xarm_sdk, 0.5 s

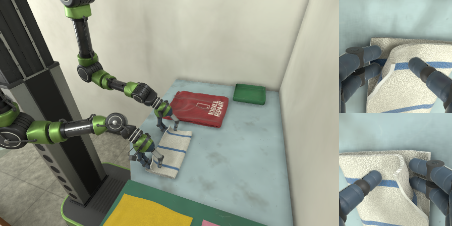R 486 -51 34, 28 0 -96, -96 0 -28, 31, tips 0 -25 146, 12 23 147, -12 24 147. L 469 182 29, 28 -1 -96, 95 10 28, 31, tips 0 24 146, 12 -24 146, -12 -24 147. Base. Camera 768 -481 676, -33 73 -60, 93 37 -6
right.set_servo_cartesian([485.6, -50.9, 34.4, -163.5, 0.0, -90.2])
right.set_gripper_position(210)
right.move_thumb(0.0, -24.7, 145.6)
right.move_index(11.5, 23.5, 146.5)
right.move_middle(-11.5, 23.6, 146.6)
left.set_servo_cartesian([468.5, 182.2, 29.4, 163.6, 2.0, 95.5])
left.set_gripper_position(207)
left.move_thumb(0.0, 23.6, 145.6)
left.move_index(11.5, -24.3, 146.5)
left.move_middle(-11.5, -24.1, 146.8)
base.move(0.0, 0.0, 0.0)

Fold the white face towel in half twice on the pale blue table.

right.set_servo_cartesian([482.9, -50.7, 35.8, -166.2, 0.2, -90.2])
right.set_gripper_position(190)
right.move_thumb(0.0, -23.8, 145.3)
right.move_index(11.5, 22.9, 146.8)
right.move_middle(-11.5, 23.0, 146.6)
left.set_servo_cartesian([466.7, 182.1, 32.9, 166.5, 1.6, 95.6])
left.set_gripper_position(194)
left.move_thumb(0.0, 24.1, 145.8)
left.move_index(11.5, -22.3, 146.4)
left.move_middle(-11.5, -22.8, 146.9)
base.move(0.0, 0.1, 0.0)
